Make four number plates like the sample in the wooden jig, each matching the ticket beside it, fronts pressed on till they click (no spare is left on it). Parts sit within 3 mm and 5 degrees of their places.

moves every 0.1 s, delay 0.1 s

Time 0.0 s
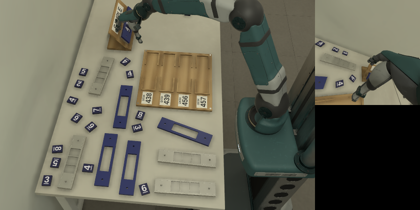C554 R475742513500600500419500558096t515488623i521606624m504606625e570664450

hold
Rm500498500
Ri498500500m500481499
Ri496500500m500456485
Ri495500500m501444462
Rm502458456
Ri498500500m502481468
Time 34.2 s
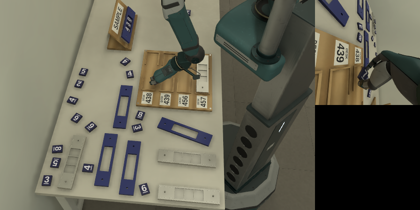C554 R507786492471585545416499446023t515519625i516570626m506545563e516657488

R561501534497518498500
R560502533497520498500
R559502533497522499500
R554502531498523499500
R548503527498523499500
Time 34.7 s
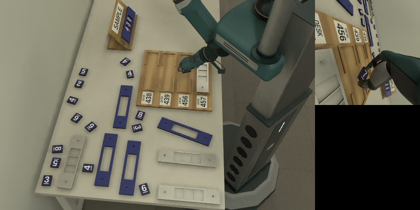C554 R539787508489588546403499478023t515519625i516570626m506545563e521669512

R537505521499519499500
R526506515499514499500
R514507508
R505508503500503500500
hold
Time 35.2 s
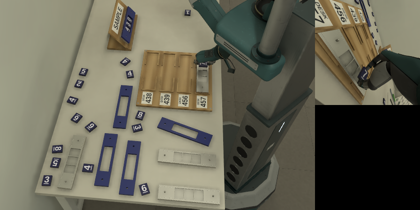C554 R557789518503589545400500506023t515519625i516570626m506545563e533678532

hold
R500500501
hold
hold
R499502500501499500500
R499505501
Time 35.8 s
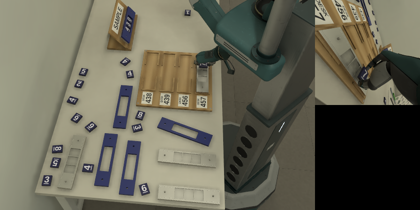C554 R557791518503589545400500507023t515519625i516570626m506545563e533679532

R499506501
R499505501
R500503500
hold
hold
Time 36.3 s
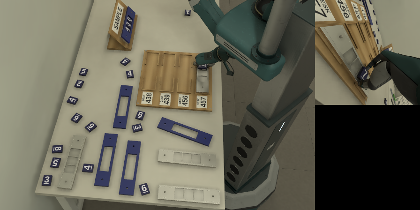C554 R557793518503589546400500507023t515519625i516570626m506545563e534681532

hold
hold
R500500499
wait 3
Rt500504499i500496499
R500499500t500499500i500499500
R500498500t500498500i500502500
R499497500499500500500t500496500i500505500
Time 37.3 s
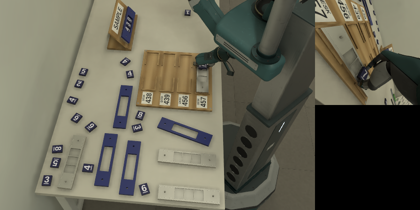C554 R557793518503589545400500507025t515518625i515571626m506545563e533681531

R495490501t500490500i500512500m500499503
R486484502497501501500t500492500i500511500m500499506
R467485506492503504500t500496500
R448490509489506506500i500502500m500500506
R438494511487508506500m500500505
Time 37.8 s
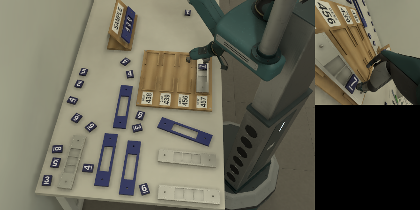C554 R550788519502592540400498509038t515510625i515583626m506544568e530671530

R435495511485510506500m500500504
R434497510485511505500m500500503
R434498510485512505500
R434499510485513505500
R434499510486513505500
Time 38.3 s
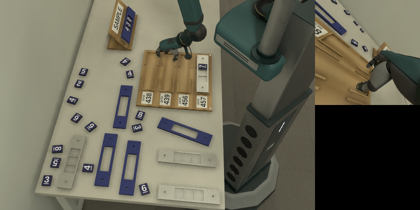C554 R515787524497599515405493529038t515511625i515583626m506544574e525651522

R435501510486513505500
R436503510486514505500
R437506510486514504500
R441510510487513504500
R457514507491510503500
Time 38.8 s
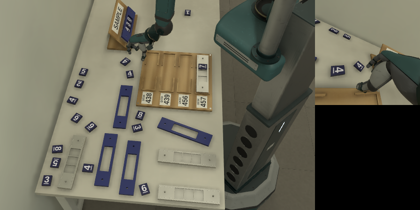C554 R476789529489599488417498556038t515511625i515583626m506544574e523650517

R474516504494506502500
R489511502
R497504501500501501500
hold
hold
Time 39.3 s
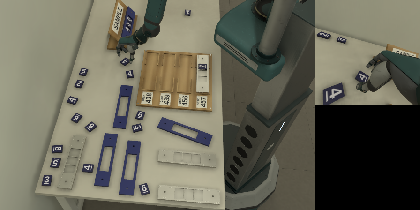C554 R466794530485597482422500563038t515511625i515583626m506544574e522659515

R501507501t500505500i500495500
R501514501t500511500i500489500
R500514501t500511500i500489500
R500509500t500511500i500488500
R501505500t500509500i500493500
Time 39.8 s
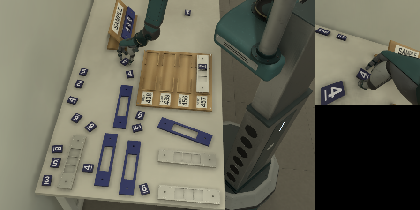C554 R466798531485597482422500563025t515519625i515574626m506544574e522663516

Rt500503500i500495500
Rt500505499
Rt500503499i500494499m500500499
R500502500499502501500t500508498i501491498m500500497
R501503501495509505500
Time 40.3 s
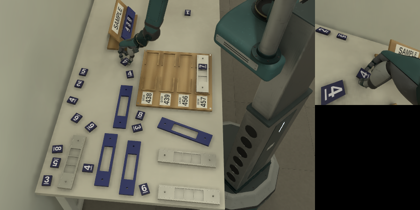C554 R466799531485597482422500563017t515523625i515567626m506544574e522664516

R503503501490517510500t501509499i501491498m500500497
R505503501487520515500m500500497
R505504501486521518500
R505506500485522523500m500500497
R506506501486520525500
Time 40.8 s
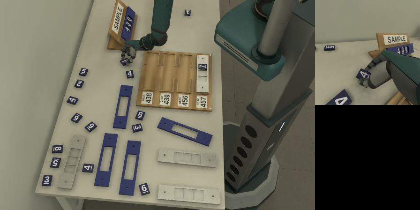C554 R466799531455585472446500584016t516524625i515566626m507544569e523668517

R505505501491512517500t499507498m500500497
Ri501493498m500500497
Rt499506498
Rt499507499i501493498
Rt499506499i500494499
R501501500t500502500i500498500
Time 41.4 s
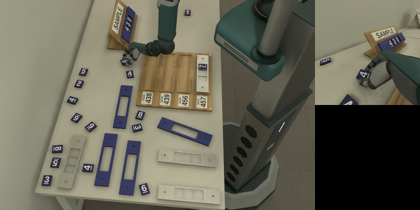C554 R467799531436571471459500591017t516523624i516566625m507544565e524677517

R500500500t500499500i500501500m500500501
Rt500497500i500503500
R500498501t500495500i500505500
R500489500502499499500t499483499i500520499m500499503
R500481500506496498500t499485500i500520500m500500506
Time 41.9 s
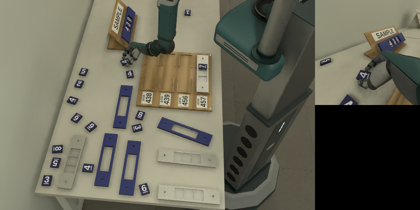C554 R467798531436571471459500591023t516519625i516570626m507544566e524676517

R499480499515488493500t499490500i500514500m500500506
R497484498523481489500i500504500m500500505
R496489497528477487500
R497493496530475486500
R497495496531474486500
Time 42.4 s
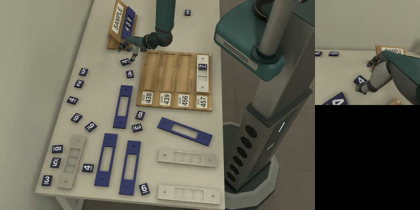C554 R467791531456589485433478570044t515506625i515587626m507543573e522665517

R497497495531474487500m500500501
R498499495530474487500
R498500495530473487500
R498501495530473488500
R499503495530473488500
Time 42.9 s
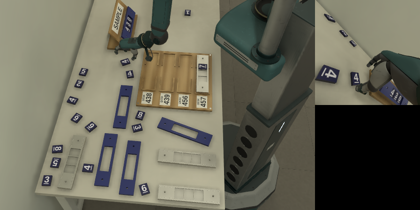C554 R466790530476595519406472520044t515506625i515587626m507543574e521660513

R500505495530473489500
R501506495528475490500
R501508497522480492500
R500510498516486494500
R500507499509492497500
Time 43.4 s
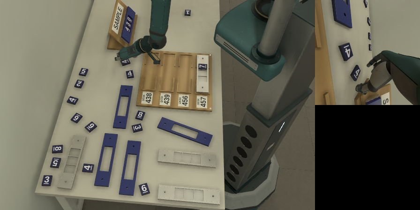C554 R466793529475579556407496464043t515506625i515587626m507543574e520662509

hold
R500500500
hold
R500501500t500505500i500495500
R500507499t500511500i500489500
R499514498i500489500
